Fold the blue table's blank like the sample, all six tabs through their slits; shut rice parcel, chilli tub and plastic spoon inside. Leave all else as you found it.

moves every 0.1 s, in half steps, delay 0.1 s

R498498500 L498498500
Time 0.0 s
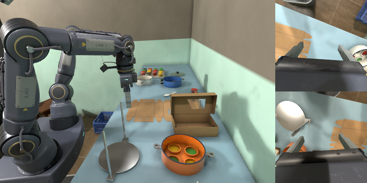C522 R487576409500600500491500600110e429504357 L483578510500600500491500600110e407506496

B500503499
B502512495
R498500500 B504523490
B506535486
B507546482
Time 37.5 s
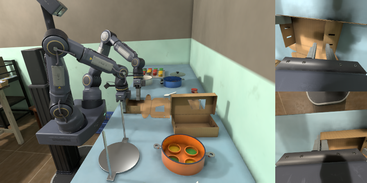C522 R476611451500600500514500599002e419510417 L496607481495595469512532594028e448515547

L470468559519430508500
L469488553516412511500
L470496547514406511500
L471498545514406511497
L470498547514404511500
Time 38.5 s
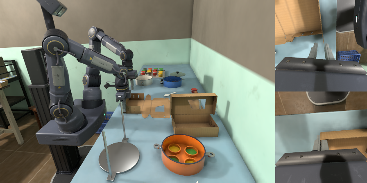C522 R476611451500600500514500599002e419510417 L482600506503600497405504531022e426508553

hold
L498500502
L498500500500500500500
hold
hold
L500508500
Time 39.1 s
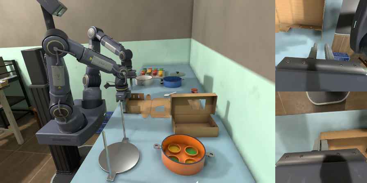C522 R476611451500600500514500599002e419510417 L481600508502600500401502515022e425508553

L500522500500500500497
L500536502
L500544502500500502500
L500540502
L500528500
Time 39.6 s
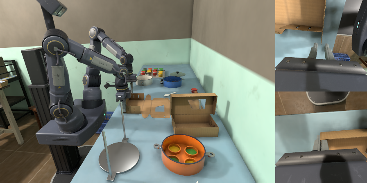C522 R476611451500600500514500599002e419510417 L481608508500600500401500515020e428508551

L498514500500500498481
hold
hold
L500498500500506500500
L504498499500538500500
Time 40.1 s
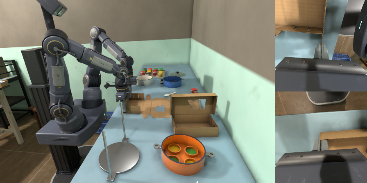C522 R476611451500600500514500599002e419510417 L481611508501600500401501515000e430508549

L507498497500574500500
L509498496500602500500
L510498492500614500500
L508498489500618500500
L505498487500622498500
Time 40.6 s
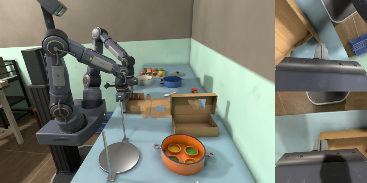C522 R476611451500600500514500599002e419510417 L484610507501600500441500580000e433509550

L500498488500618498500
L498498487502610500500
L498500489502592500500
L497500493500570500510
L497498495500540500509
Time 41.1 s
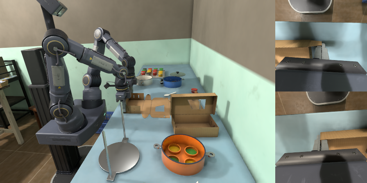C522 R476611451500600500514500599002e419510417 L484610504501600500530499595000e437510551

L498498500
hold
hold
hold
hold
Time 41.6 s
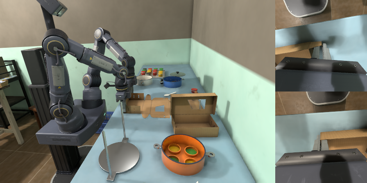C522 R476611451500600500514500599002e419510417 L484610503501600500541499591009e437511551

L505498497
L509498496498498500500
L513500498498482500500
L511500504500458500500
L506498511500426500500
L500498520500400500500
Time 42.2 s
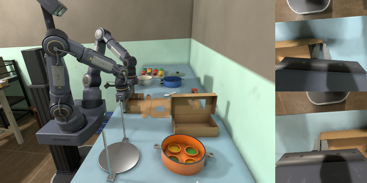C522 R476611451500600500514500599002e419510417 L486610503500600500527500596009e438511550

L495498524500384500500
L491500523498380500500
L485500522498380500500
L480498518500384500500
L479498512500390500500
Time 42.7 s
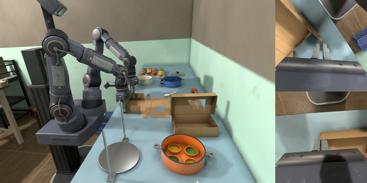C522 R476611451500600500514500599002e419510417 L485610509501600499435501576009e433509550

L481500504500406500500
L487500495500438500500
L490498488500468500500
L493498484500488500500
L495498483
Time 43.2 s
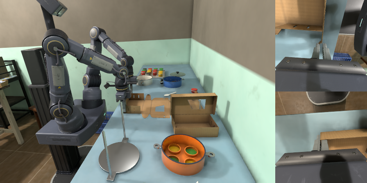C522 R476611451500600500514500599002e419510417 L481610509501600500401501516009e430508550

L497500483
L497500485
L496500487
L496498491500500500491
L497498495
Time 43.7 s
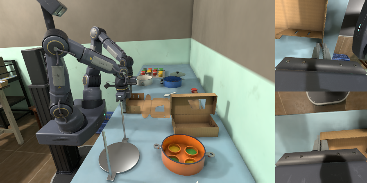C522 R476611451500600500514500599002e419510417 L481610505501600500401501514009e431508548

hold
hold
hold
hold
L498500500500500500526
hold
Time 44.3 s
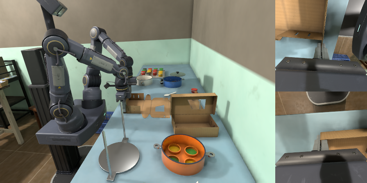C522 R476611451500600500514500599002e419510417 L481610504501600500401501514001e431508547

hold
hold
hold
hold
L498494502
L498478502
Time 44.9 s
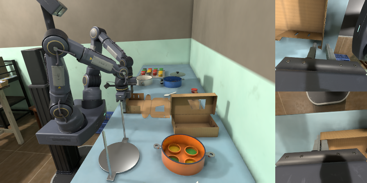C522 R476611451500600500514500599002e419510417 L481610504501600500401501514027e431508547

L498460498500506500505
L500450490500528500500
L497452483500552500509
L497466477500570500500
L495484474500576500504
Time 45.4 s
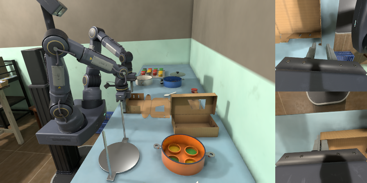C522 R476611451500600500514500599002e419510417 L480601503501600500405501532036e428508550

L497494477500572502500
L496498481500564502500
L497498483500550500500
L496498487500538500500
L497498493500522500500
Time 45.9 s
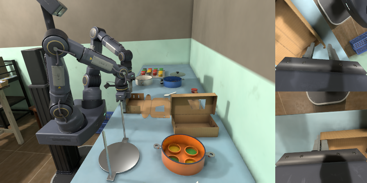C522 R476611451500600500514500599002e419510417 L480599497500600500440500580040e430508549

L498498498500508500500
hold
hold
L498510502
L498524502
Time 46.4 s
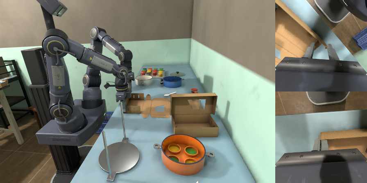C522 R476611451500600500514500599002e419510417 L480599496500600500448500585040e431508548

L498540500500498498500
L500546500
L500544500
L502534500500502500497
L504518499500522500500
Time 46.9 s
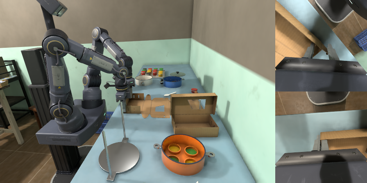C522 R476611451500600500514500599002e419510417 L480609496500600500447500585040e435509545

L509506498500544500500
L509498498500558500491
L504498499500562500484
R496502501500496500500 L503498496498558500500
L500500498500550500491
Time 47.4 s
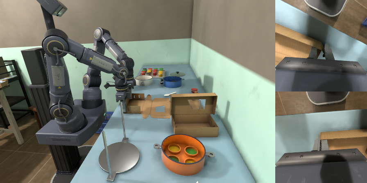C522 R476611451500600500515500599002e419510417 L482611496500600500487500599022e438510545

L502500498500540498500
L503498496500526498494
L500498498500514500500
hold
hold
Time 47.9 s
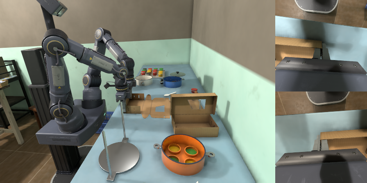C522 R476611451500600500515500599002e419510417 L482611495500600500514500599004e439511546

L500500500500500500495
hold
hold
hold
R496502499500498500514
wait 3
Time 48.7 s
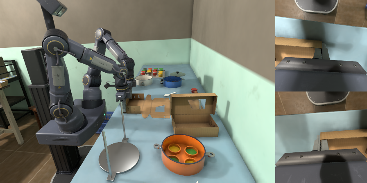C522 R476611451500600500514500599002e419510417 L483611495500600500515500599002e440511546

R498502500
L498498500
R498488500
R498468500
R507446497506500499500
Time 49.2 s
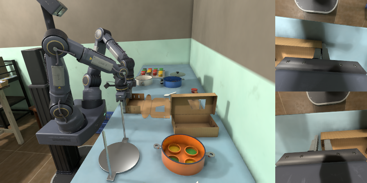C522 R476610451500600500514500599016e419510417 L483611495500600500514500599002e439511546

R522428490519500498503
R543430480533500497504
R561446471546500493500
R572468466553500492505 L500498502498500500500
R579476461553502490500 L500498502494500501500
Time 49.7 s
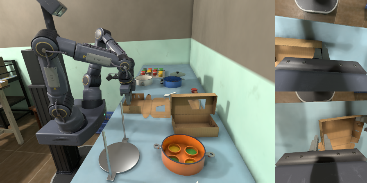C522 R486595446503596527513473595021e413510411 L483611495500600500514500599002e439511546

R574492458542502492500 L498496502489500502500
R557514459526500495500 L498492502485500501500
R542528464 L499492504484500501500
R533530468502500498500 L499494504485500501500
R520522480 L498496502491500502500
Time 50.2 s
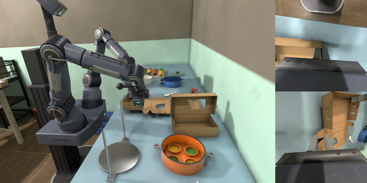C522 R502597436507586551512449585021e424516405 L483610496499599489514511598002e437511550

R508510489500500500500 L498496502
hold
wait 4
L498500502
hold
hold
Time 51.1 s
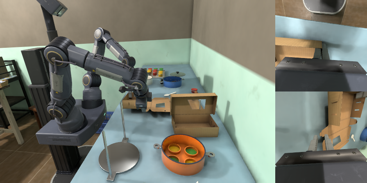C522 R504599434507586551512448585021e427518404 L483610496498599487514514598002e437511551

hold
R499508506
R502516513
R504528519
R505534524500498500500
R502532521
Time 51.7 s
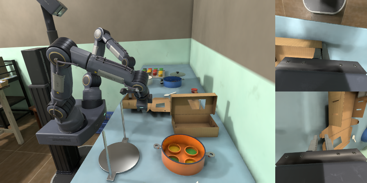C522 R505603437507586551512448585021e429518405 L483610496498599487514514598002e437511552

R501518515
R500500508498500500500
R499486506494500501500
R499488506479500502500
R499500506462500505500 L500500500500500498500
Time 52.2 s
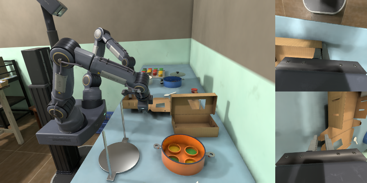C522 R505605439506587548512451587021e432519406 L483610496498599487514514598002e437511552

R498512508444500507500 L500502500502500498500
R497518505431500509500 L498502500506502499500
R499520504429500510500 L498502498509502498500
R499522504435500509500 L499504496509502496500
R499522504460500504500 L499504496509502498500
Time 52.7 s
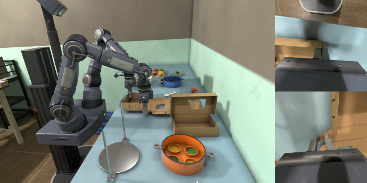C522 R505609440499600497513503599021e436516422 L483611496499600493514507599002e438511549

R499522506 L496504497511500498500
R499518506506500499500 L496502497509500498500e512504492
R498514510515500499500 L498502500506502499500
R500512510521500496500
R500510508521500496500 L498502500
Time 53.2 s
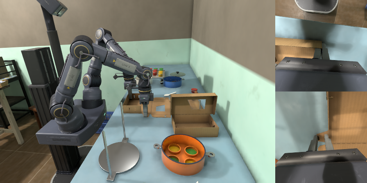C522 R506614442499600491513509599020e441518428 L483611495500600500514500599002e440511547

R500510508515500497500
R499506506508500500500
R497490495515500499500
R495472485525500497500
R495464476542500494500 L498500500496500501500
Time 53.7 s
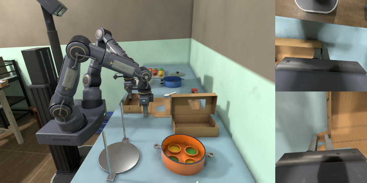C522 R506613442501600505514495599021e439518422 L483611495500600500514500599002e440511547

R496464481556500493500 L498498502490500500500
R498472491553500492500 L500494502485500501500
R501478504538500493500 L499492504483500503500
R502490513 L499492504485500503500
R501500515502500500500 L500494502489500502500
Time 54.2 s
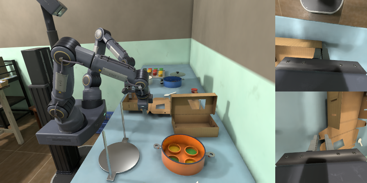C522 R505606439506590543512457589021e432518408 L483610496499599489514511598002e438511551

R499504514496500501500
R498504510494500501500
L498498502
hold
R500498500
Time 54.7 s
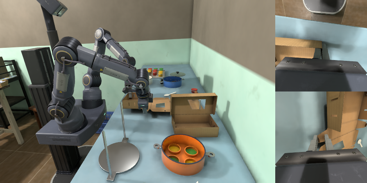C522 R505607442505591540512459591021e433518409 L483610496498599486514514598002e437511552

hold
R500496502
R499486506496500499500
R498474510492500500500
R499470516485500501500
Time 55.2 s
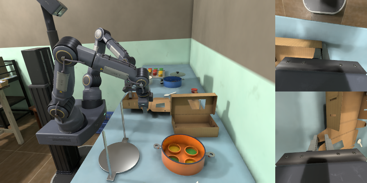C522 R506605442506592539512461591021e432518409 L483610496498599486514514598002e437511552

R502472523479500502500
R502478529477500503500
R502484531477500503500
R502492529481500502500
R502494523487500502500
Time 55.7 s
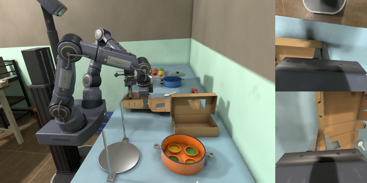C522 R506600449503598521513479597021e433516417 L483610496498599486514514598002e437511552

R494488507498500498500 L498500500504500499500
R489478494506500493500 L498504498509500498500
R484478489504502482500 L497506495515500497500
R481486494497502475500 L498506498517500497500
R480492498494504470500 L498506500515500497500
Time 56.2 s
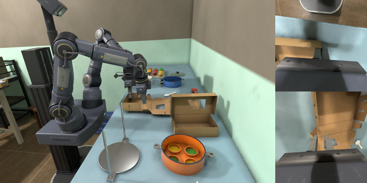C522 R505596449511597519512479597021e429514417 L483611495499600494514506599002e438511550

R482496498492504470500 L498504500511500498516
R482498498489504471500
R482500500487504471497
R484500501488504469500
R484500501488504469500 L498496500
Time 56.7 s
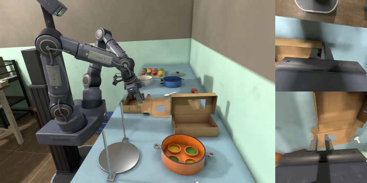C522 R500596449537592510511485598021e414509416 L483612495500600500514500599018e440511547

R482500498487504471500 L498476500
R482502500488504469500 L502454498
R482502500488504469500 L524434495
R483500503488504469500 L549432488
R484500501487504471500 L578456479
